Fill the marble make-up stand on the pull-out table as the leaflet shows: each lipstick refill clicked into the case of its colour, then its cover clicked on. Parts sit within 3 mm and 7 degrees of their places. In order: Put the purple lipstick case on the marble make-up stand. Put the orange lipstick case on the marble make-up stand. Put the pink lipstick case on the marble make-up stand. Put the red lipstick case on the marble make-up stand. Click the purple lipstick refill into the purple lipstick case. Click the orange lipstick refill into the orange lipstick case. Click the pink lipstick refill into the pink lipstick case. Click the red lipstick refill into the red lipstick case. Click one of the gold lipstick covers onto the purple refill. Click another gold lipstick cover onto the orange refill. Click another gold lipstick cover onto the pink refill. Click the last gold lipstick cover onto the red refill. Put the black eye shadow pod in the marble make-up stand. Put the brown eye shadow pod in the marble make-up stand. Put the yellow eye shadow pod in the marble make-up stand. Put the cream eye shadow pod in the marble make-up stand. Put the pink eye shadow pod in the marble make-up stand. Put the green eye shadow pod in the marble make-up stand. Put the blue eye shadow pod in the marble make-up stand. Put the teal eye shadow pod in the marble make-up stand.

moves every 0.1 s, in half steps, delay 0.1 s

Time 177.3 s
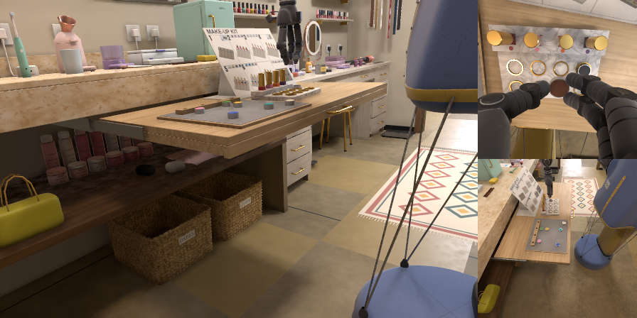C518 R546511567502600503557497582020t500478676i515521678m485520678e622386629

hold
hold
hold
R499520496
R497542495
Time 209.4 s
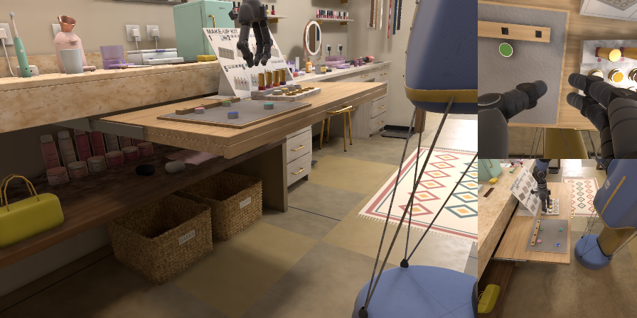C518 R506509523503600502564496576028t500474676i515524678m485525678e571383598

R425504428499508502500e430516438
R425504428499508502500e433516435
R427504429499510502500
R427506429499510502500
R424508430501510503500
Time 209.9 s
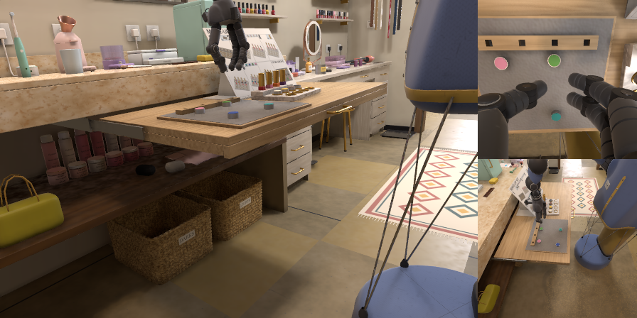C518 R488510506503600502570496571028t500474676i515524678m485525678e553387578

R426518431501508503500
R431532435499508502500e443534432
R448550449499508502500
R463560464501506504500
R481554481501506504500
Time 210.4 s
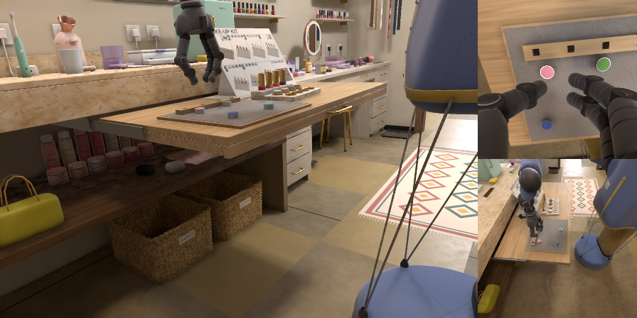C518 R469521488503600502576496565028t500474676i515524678m485525678e538396561

R494540494499504502500
R501520498
R503506499
hold
hold
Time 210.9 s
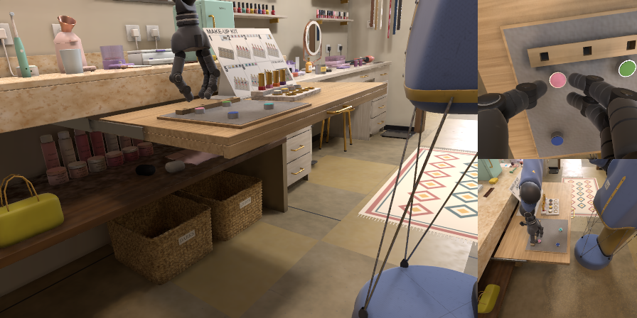C518 R469527488503600502577497564028t500474676i515524678m485525678e536400561

R501522496t500497500i500503500m500503500
R499544496
R499544496
R501528496
R503512497
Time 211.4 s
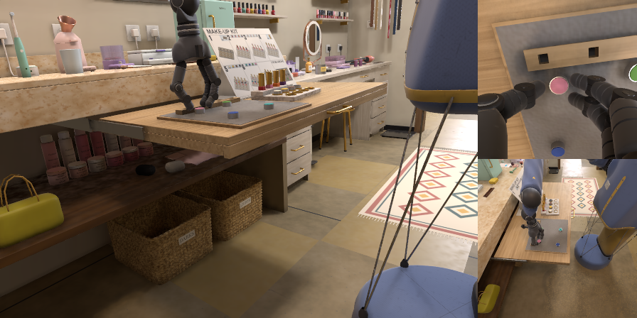C518 R468536487503600502577497564034t500471676i515527678m485528678e534406561

hold
hold
hold
Rt500503500i500497500m500497500
Rt500504500i500496500m500496500
R501498498i500496500
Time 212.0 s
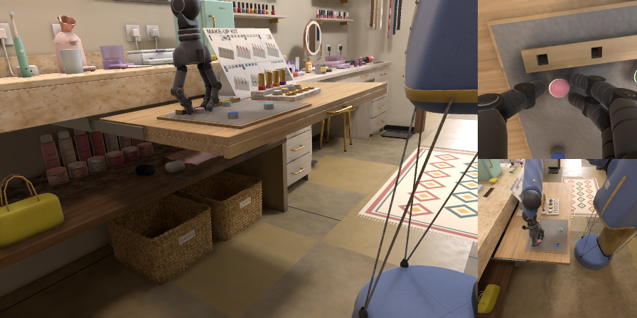C518 R468536487503600502577497564029t500474676i515525678m485525678e534406561

Rt500504500i500496500m500496500
Rt500504500i500496500m500496500
Rt500504500i500496500m500496500
Rt500499500i500496500m500496500
Rt500501500i500499500m500499500
Rt500505499i500497499m500498499
Rt500510497i500495498m500496498
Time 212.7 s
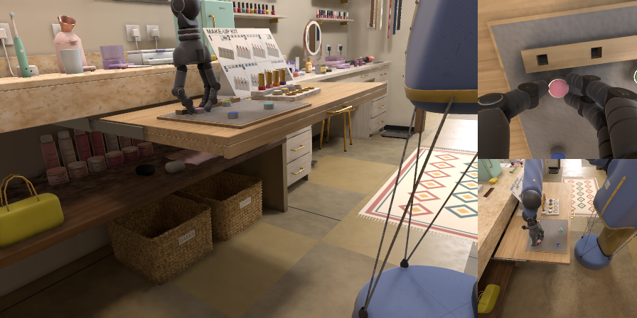C518 R468536487503600502577497564021t500477677i515521678m485521678e534406561

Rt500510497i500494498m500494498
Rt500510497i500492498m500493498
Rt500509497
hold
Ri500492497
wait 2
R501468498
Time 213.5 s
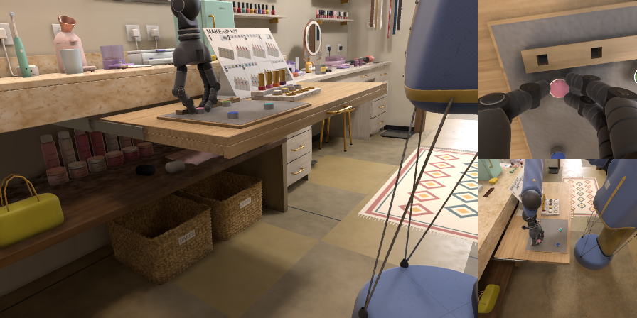C518 R468536487503600502577497564020t500479676i515520678m485520678e534406561

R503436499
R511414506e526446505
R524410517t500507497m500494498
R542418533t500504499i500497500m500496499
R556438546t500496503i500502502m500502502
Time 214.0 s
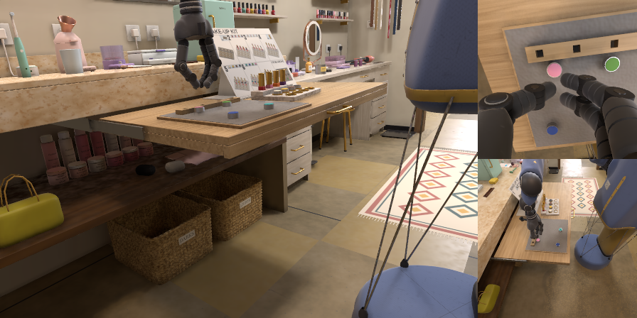C518 R474516492502600502577497564003t500488673i515513675m485513675e543392567

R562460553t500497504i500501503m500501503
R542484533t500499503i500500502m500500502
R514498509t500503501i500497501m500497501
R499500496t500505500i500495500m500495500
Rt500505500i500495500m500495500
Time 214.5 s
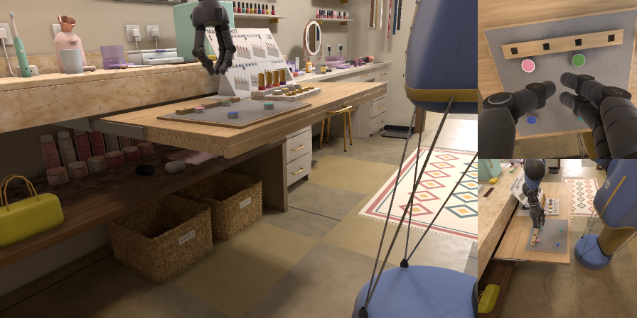C518 R482511499502600502577497564002t500488677i515512678m485513678e549389575

Rt500504500i500495500m500495500
R501498498t500501500i500499500m500499500
R484510486500502500500t500496500i500504500m500504500
R460528469500504500500t500488500i500512500m500512500
R446548459500506500500t500482500i500517500m500517500
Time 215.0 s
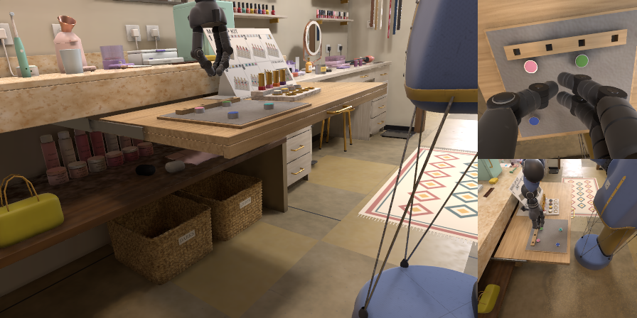C518 R478514496503600501578497563004t500487677i515512678m485513678e546391571

R445560458502508501500t500484500i500515500m500515500
R460558469501506503500m500509500
R479546482501504503500t500496500
R494524494
R501506498
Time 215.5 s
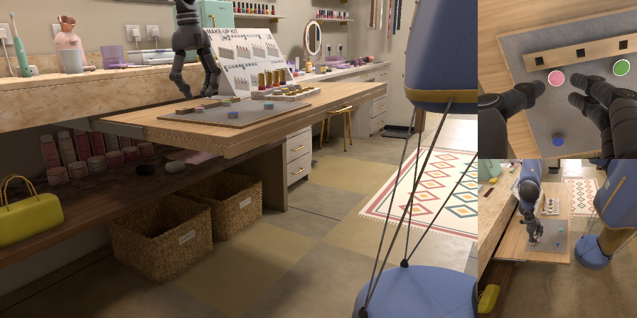C518 R468527490503600502581496559034t500471677i515527678m485527678e536401563

hold
R501498498
hold
hold
R497520495
R496542494
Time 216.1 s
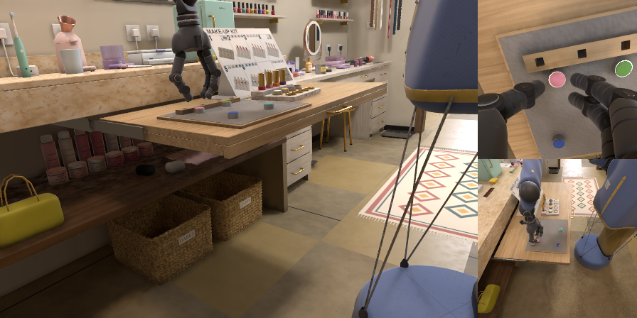C518 R468529490502600502581497559034t500471677i515527678m485527678e536402563

R497544495
R501530496
R503512497e496508499
Re498504499
R501498498500500500500
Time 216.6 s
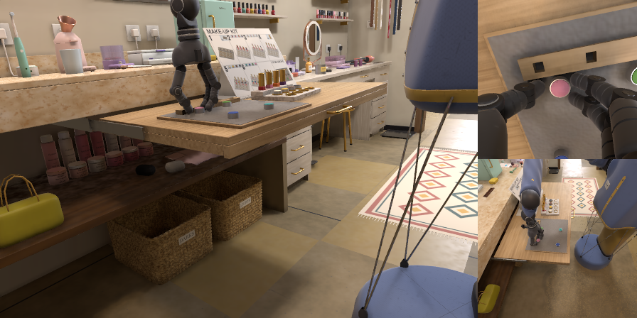C518 R468536489502600502581497559034t500471677i515527678m485527678e534407563

hold
Rt500504500i500496500m500496500
Rt500505500i500495500m500495500
Rt500505500i500495500m500495500
Rt500505500i500495500m500495500
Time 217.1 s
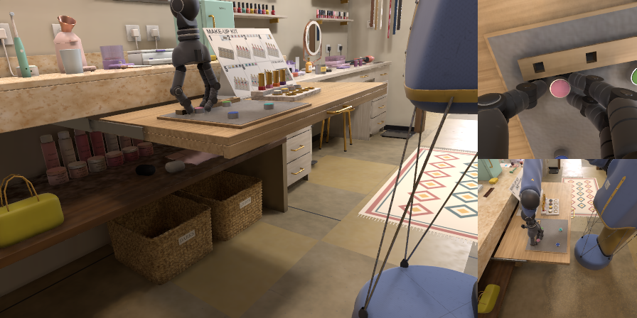C518 R468536489502600502581497559026t500475677i515523678m485523678e534407563

Rt500505500i500495500m500495500
Rt500502500i500495500m500495500
Rt500502499i500498499m500498499
Rt500506497i500496498m500496498
Rt500510496i500494497m500494497
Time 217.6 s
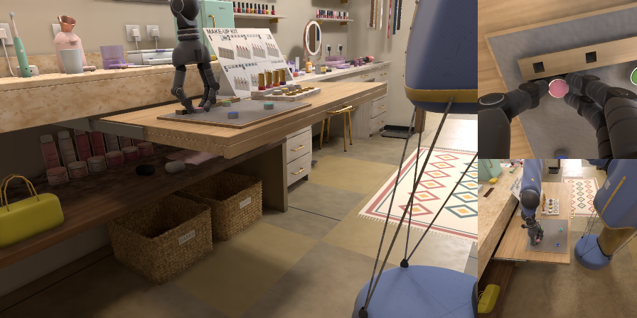C518 R468536489502600502581497559021t500477676i515520678m485521678e534407563

Rt500510496m500493497
Ri500493498
Rt500509497m500493498
hold
hold
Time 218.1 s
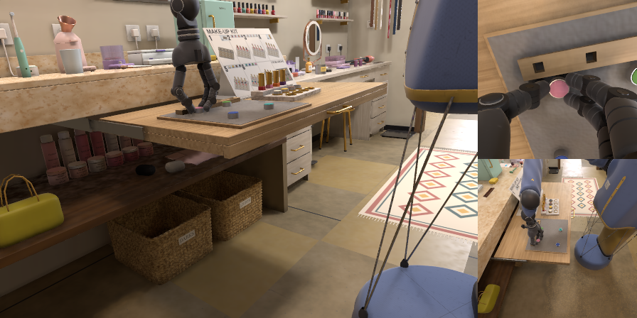C518 R468536489502600502581497559020t500478676i515520678m485520678e534407563

R501468498
R503438499
R513414506
R525408515e537440517
R540418532
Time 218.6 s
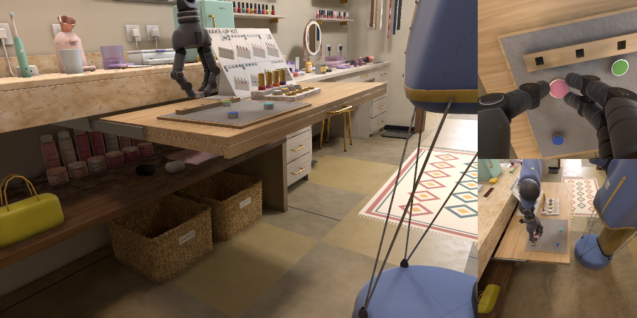C518 R471518492502600502581498559020t500478676i515520678m485520678e540396565

R559438545501502498500
R571460558
R576478564
R579490565
R580494563501502498500e560492573
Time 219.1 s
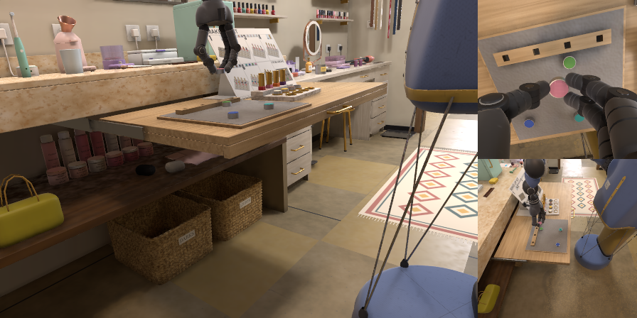C518 R489510508502600502581498558020t500478676i515520678m485520678e556389584

R580494563e561492569
R582494564e565496571
R582496564e567500569
R579496565501502498500e569500564
R579496565e573502565
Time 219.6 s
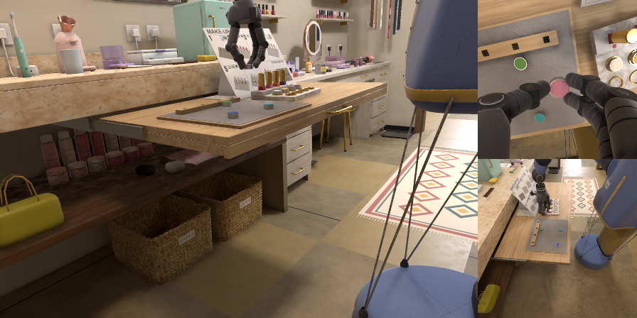C518 R511509526502600502582498557019t500478676i515520678m485520678e575386604

R579496565e576504562
R579496565
R582494564501502496500
R582494564
R579494565e594510553
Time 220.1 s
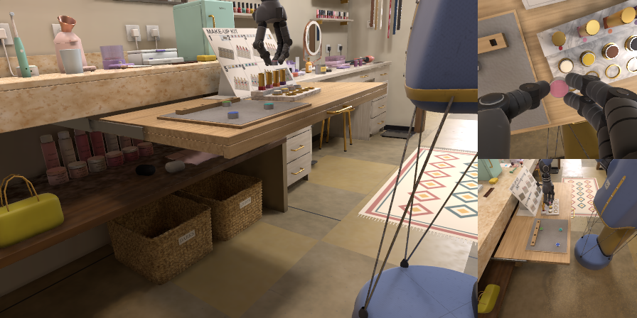C518 R532508545502600502583497556019t500478676i515520678m485520678e598388621

R579496565e597510550
R580496563e600516549
R580496563503502499500e602522547
R578498562e604522542
R574504561e604504525
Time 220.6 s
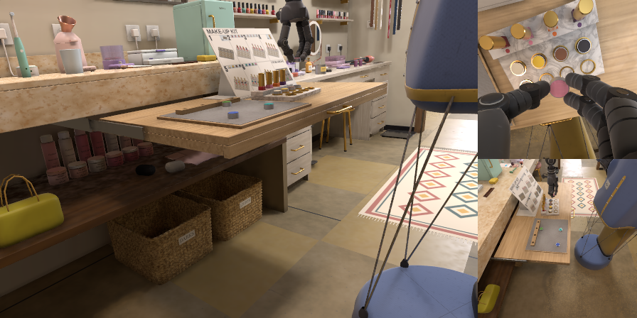C518 R556508565502600502583497555019t500478676i515520678m485520678e627392634

R566510554e591504518
R545516534501502498500e557518517
R524522517
R508516507
R502504501503500499500
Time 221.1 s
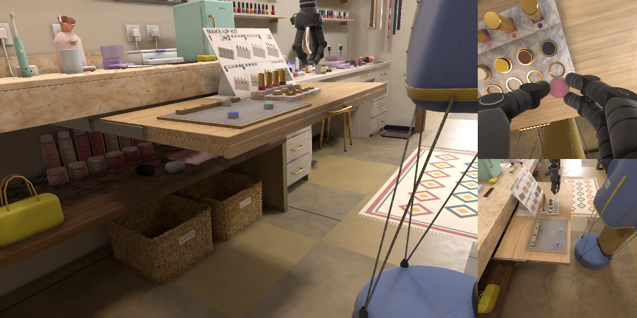C518 R565513573503600502584496555019t500478676i515520678m485520678e640395638

hold
hold
R499518496
R499542496
R499554497
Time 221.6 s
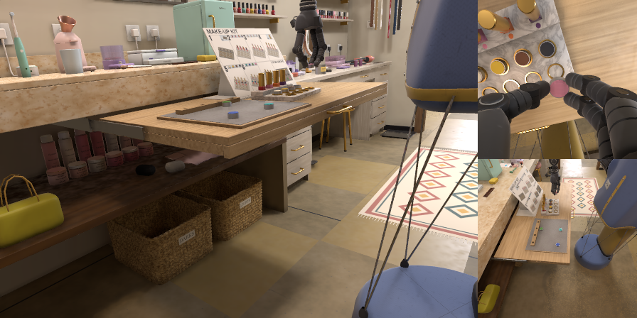C518 R565518572503600503584496555019t500478676i515520678m485520678e637397639

R499554497e482530511
R501554496e482528509
R503546497
R503534497
R501522498
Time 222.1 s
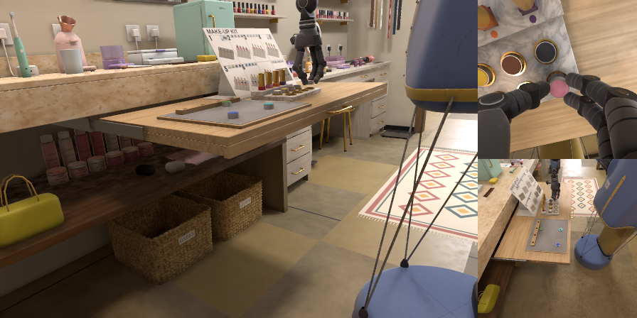C518 R564532572504600503584495555019t500478676i515520678m485520678e631404640

R501510498
hold
R501498496
hold
hold
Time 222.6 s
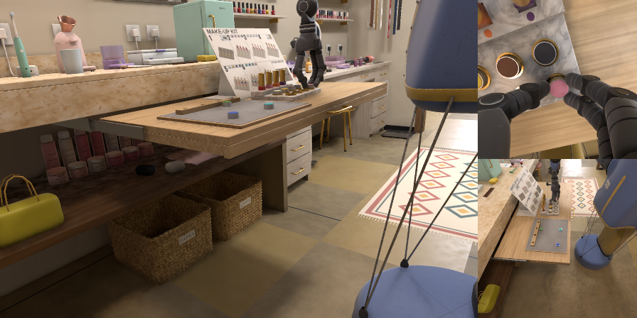C518 R564533572503600503584496555019t500478676i515520678m485520678e631405641

R499494497
R499490497
hold
R501496496
R501500496
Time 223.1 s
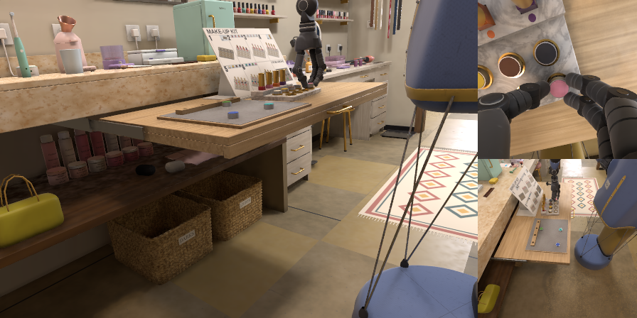C518 R564532572503600503584496555019t500478676i515520678m485520678e631405641

R501504496
hold
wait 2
R499498497
R498500499
hold
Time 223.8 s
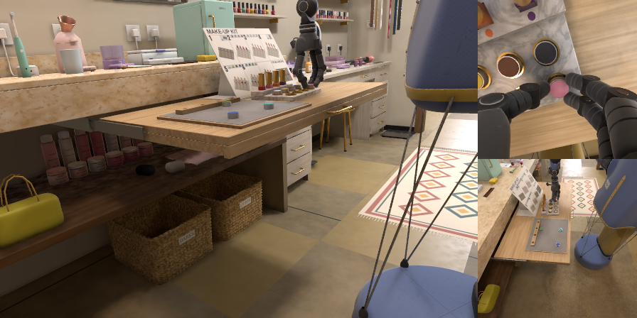C518 R564533572503600503584496555019t500478676i515520678m485520678e630405641

hold
Rt500506498i500495498m500494498
Rt500502499i500498499m500498499
Rt500499500i500501500m500501500
Rt500498500i500502500m500502500
Rt500497500i500503500m500503500
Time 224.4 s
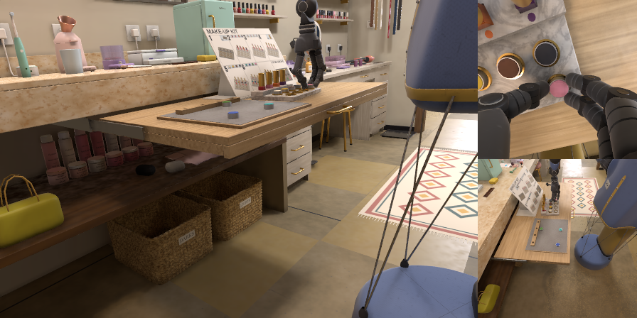C518 R564534572503600503584496555022t500477676i515521678m485521678e630405641

Rt500498500
Ri500502500m500502500
Ri500502500
R501492496t500499500m500501500
R499472496
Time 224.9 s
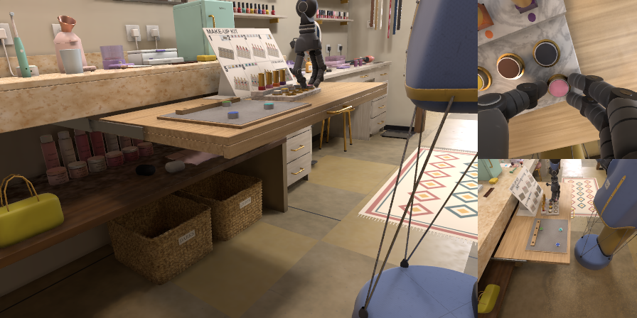C518 R564533572503600503584496555028t500475676i515524678m485524678e630405641

R494452494e515476492
R477450480500498500500e491466484
R455460464e457466477
R437474449501498498500e426472471
R426484439500496500500e409476463
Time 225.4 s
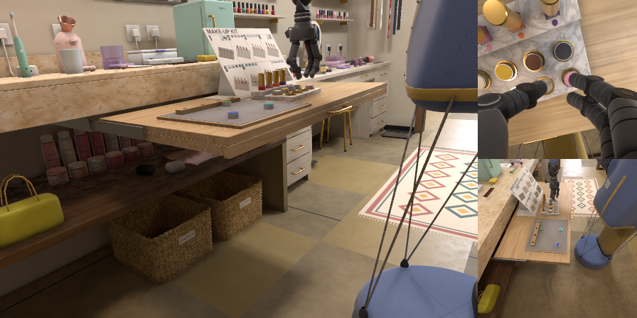C518 R553523564503600503583495556029t500474676i515525678m485525678e621396635

R419490434e406482460
R421494435497498501500e409488457
R421496435497496501500
R420496437499496502500
R421496435499496502500
